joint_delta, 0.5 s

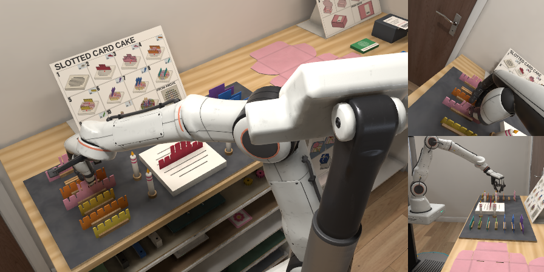R joints -36 15 103 -53 35 54, 628 342 93, 10 1 -99, 99 9 10, 6, tips 21 53 177, 33 81 178, 9 79 178, -14 57 94, -30 55 85. Torso joints 440. Base. Camera -227 401 914, 67 -34 -66, -49 -87 -4

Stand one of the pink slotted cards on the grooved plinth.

R500502502496496507494t501514497i499493498m499491498r500500498l500501498 B500500500
